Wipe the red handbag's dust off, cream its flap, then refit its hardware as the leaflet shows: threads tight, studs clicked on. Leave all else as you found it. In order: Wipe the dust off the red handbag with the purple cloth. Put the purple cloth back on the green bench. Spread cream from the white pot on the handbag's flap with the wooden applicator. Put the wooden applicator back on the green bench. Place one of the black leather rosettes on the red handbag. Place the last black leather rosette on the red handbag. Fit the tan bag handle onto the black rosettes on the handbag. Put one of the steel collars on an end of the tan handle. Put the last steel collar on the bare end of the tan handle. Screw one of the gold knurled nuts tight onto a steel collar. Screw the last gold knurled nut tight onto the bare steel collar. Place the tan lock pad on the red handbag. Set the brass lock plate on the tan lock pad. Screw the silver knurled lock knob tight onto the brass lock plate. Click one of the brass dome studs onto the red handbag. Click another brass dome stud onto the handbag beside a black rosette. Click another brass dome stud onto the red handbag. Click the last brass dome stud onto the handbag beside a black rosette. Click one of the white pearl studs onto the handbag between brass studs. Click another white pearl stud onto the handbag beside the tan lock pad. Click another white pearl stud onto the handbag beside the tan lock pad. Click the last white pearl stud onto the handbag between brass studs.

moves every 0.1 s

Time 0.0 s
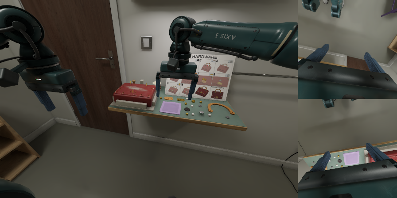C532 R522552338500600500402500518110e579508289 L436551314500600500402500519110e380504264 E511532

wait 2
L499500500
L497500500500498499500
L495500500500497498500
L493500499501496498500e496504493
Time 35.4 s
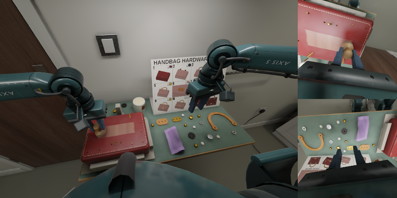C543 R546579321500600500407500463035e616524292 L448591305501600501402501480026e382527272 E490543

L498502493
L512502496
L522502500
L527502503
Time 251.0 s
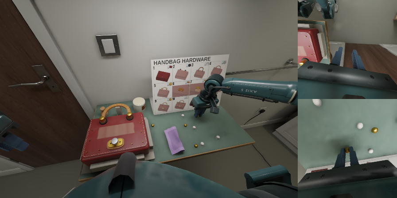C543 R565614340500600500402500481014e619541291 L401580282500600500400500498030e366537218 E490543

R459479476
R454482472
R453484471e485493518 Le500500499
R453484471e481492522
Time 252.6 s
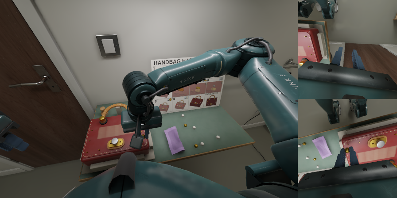C543 R493588295500600500402500481014e565528322 L401580282500600500400500498030e366537218 E490543

hold
R500500500
hold
R501502500
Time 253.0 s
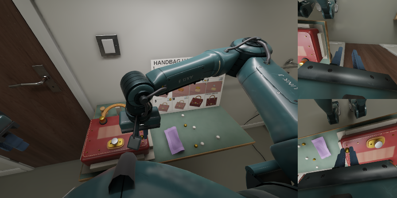C543 R493588295500600500402500481014e563528322 L401580282500600500400500498030e366537218 E490543

R501509501
R502517501
R501518501
R501515500
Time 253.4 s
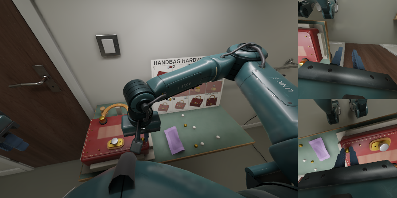C543 R494594296500600500402500481014e564531322 L401580282500600500400500498030e366537217 E490543

R500512500
R500509500
R500505500
hold
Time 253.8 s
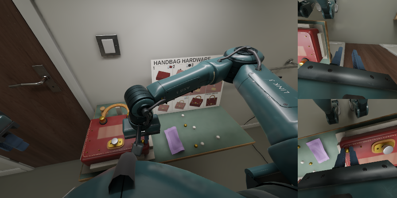C543 R494598296500600500402500481014e563533323 L401580282500600500400500498030e366537217 E490543

hold
R500500500
R500501500
R500504500
R500507500
R500511500
R501514500
hold
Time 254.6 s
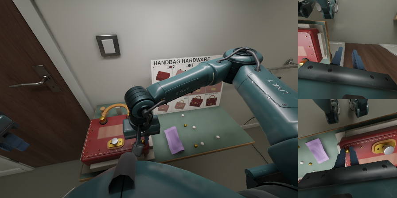C543 R493599296500600501402500481014e563534323 L401580282500600500400500498030e365537218 E490543

hold
hold
R500507500
R500502500
R500500500
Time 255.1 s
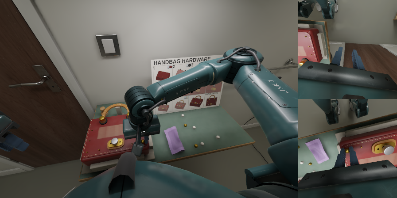C543 R493598296500600500402500481014e563534323 L401580282500600500400500498030e365537218 E490543

R500498500
hold
hold
R500500500
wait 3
R500500500500500500510
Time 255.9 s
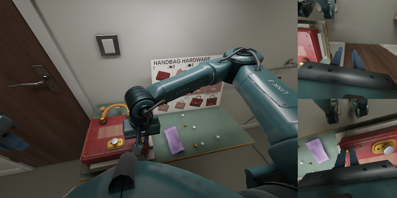C543 R494599296500600500402500481014e563534323 L401580282500600500400500498030e366537217 E490543

R500500500500500500509
hold
hold
R501499500
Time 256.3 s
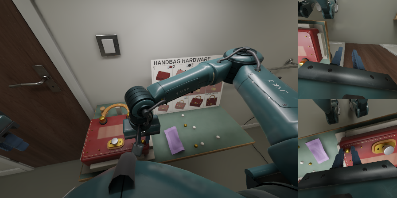C543 R494599296500600500402500481023e563534323 L401580282500600500400500498030e366537218 E490543

R506493503
R513485508
R526490516
R541501523500500500506
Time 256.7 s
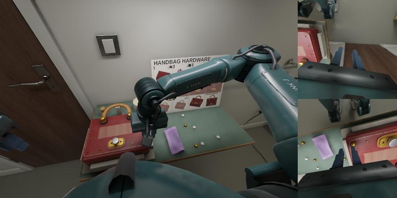C543 R501595301500600500402500481023e571532321 L401580282500600500400500498030e366537218 E490543

R547510527
R547514527
R547515527500500499500
R546514527
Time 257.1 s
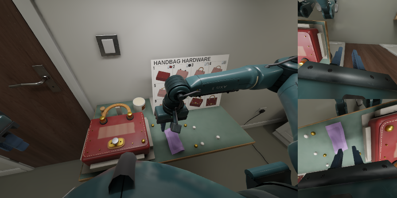C543 R519600311499600500402499480029e594536313 L401580282500600500400500498030e366537217 E490543

R546514528
R546515527e536504472
R546517526e529504474
R543519525e522505477
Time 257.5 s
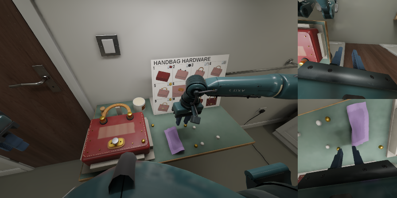C543 R538606323499600500402499481029e609538301 L401580282500600500400500498030e366537217 E490543

R532521519
R519520511500500499500
R508513505
hold
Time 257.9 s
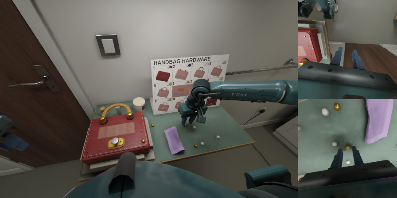C543 R547613328500600500402500481029e613540297 L401580282500600500400500498030e366537217 E490543

hold
hold
hold
R499506499
R499513499
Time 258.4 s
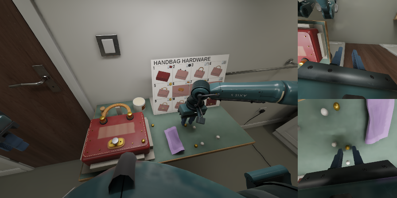C543 R547615328500600500402500481029e613541297 L401580282500600500400500498030e366537218 E490543

R500514499
R500511500
hold
R500502500
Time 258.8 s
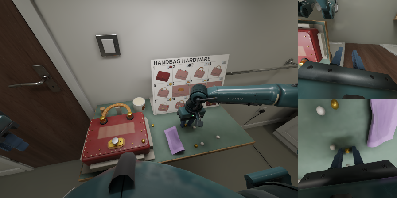C543 R547619328500600500402500481029e613542298 L401580282500600500400500498030e366537218 E490543

hold
R500500500500500500471
hold
hold
hold
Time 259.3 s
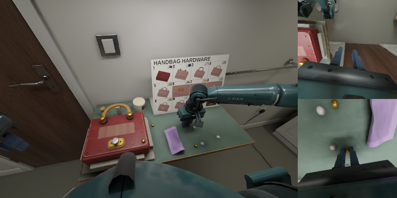C543 R547619328500600500402500481014e613542298 L401580282500600500400500498030e366537218 E490543

hold
hold
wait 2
R496486500
R489473499
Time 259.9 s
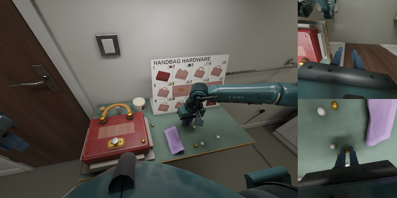C543 R546617328500600500402500481013e613542298 L401580282500600500400500498030e365537217 E490543

R476467496
R463469493
R455474492e470488527
R451478491e463488529
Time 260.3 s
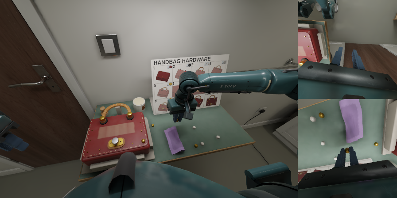C543 R530603325500600500402500481013e605537306 L401580282500600500400500498030e366537218 E490543

R450481491e459489528
R449482491500500501500
R449482492
R450483491
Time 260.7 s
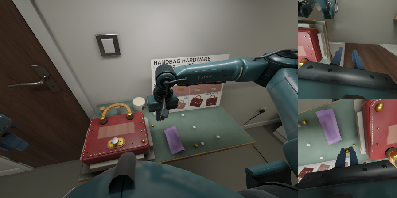C543 R509595321500600500402500481013e586533317 L401580282500600500400500498030e366537218 E490543

R450483491
R452483492
R463486494
R474491495
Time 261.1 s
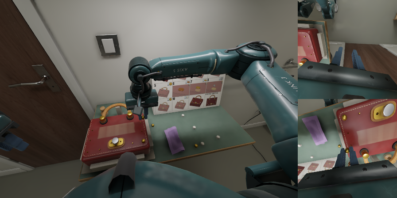C543 R493589318500600500402500480013e568530322 L401580282500600500400500498030e366537218 E490543

R487496498
hold
R500500500
hold
R500501500
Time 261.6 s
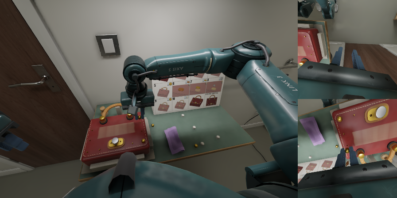C543 R489588317500600500402500481013e565530322 L401580282500600500400500498030e366537218 E490543

R501509501
R501517501e500506501
R501519501e500507501
R500515501e499504500
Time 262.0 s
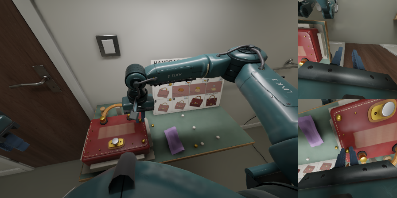C543 R489594317500600500402500480013e564532323 L401580282500600500400500498030e366537217 E490543

R500512500e498504500
R500509500e499504500
Re500503501 Le500496500
hold
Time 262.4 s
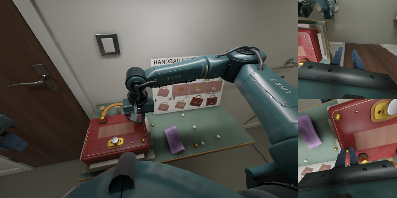C543 R489597317500600500402500480013e564533323 L401579282500600500400500498030e366538218 E490543

R500501500
hold
hold
R500504500
R500508500
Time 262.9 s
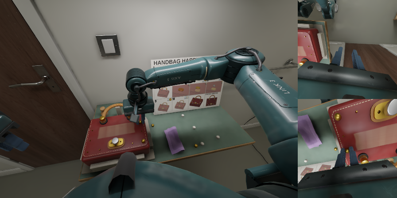C543 R489598318500600500402500481013e564534323 L401580282500600500400500498030e366537218 E490543

R500511500
R500514500
R501514500
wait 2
R501506499
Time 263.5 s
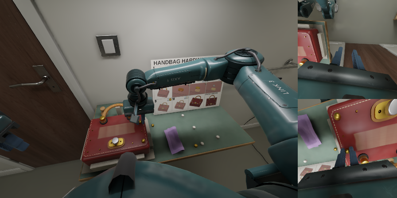C543 R489598318499600501402500480013e564534323 L401580282500600500400500498030e365537218 E490543

R501501499499500500510
R501500499499500500509
hold
R500500500
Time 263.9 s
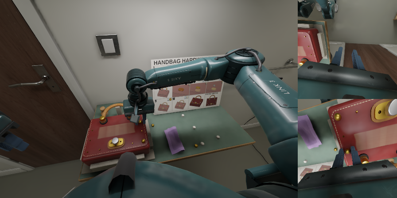C543 R489598317500600500402499480022e564534323 L401580282500600500400500498030e366537218 E490543

R500499500
R500493501
R500486501500500500478
R499489501
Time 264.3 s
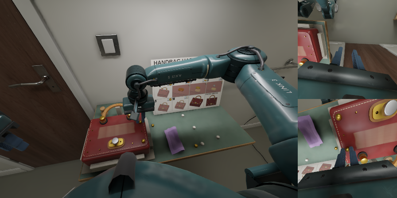C543 R489595318500600500402500480009e565533323 L401580282500600500400500498030e366537218 E490543

R499496500
hold
R500501500
R500505500
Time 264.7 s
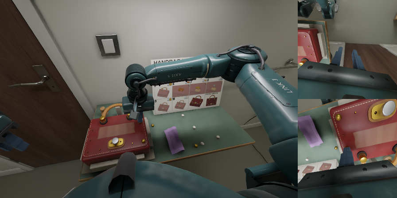C543 R489595318500600500402500480000e564532323 L401580282500600500400500498030e366537218 E490543

R500509500
R501512500
R501516500
R501516499
